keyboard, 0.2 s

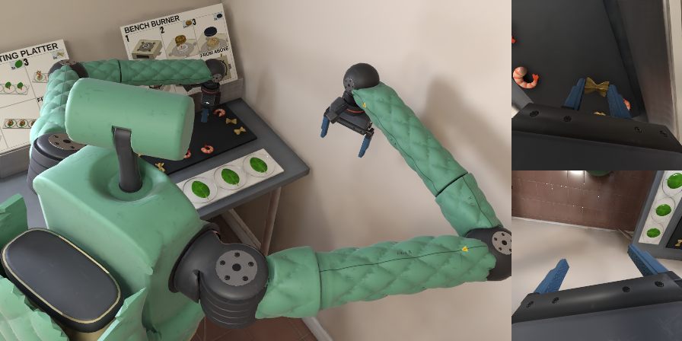R 340 950 1059, 0 100 0, -82 0 58, 110. L -64 1304 1551, -10 99 0, 4 0 100, 41. Base. Camera 1365, 7 71 70, 99 -10 0

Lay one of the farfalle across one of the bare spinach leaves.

L> d39 r6 s38 e10 x5
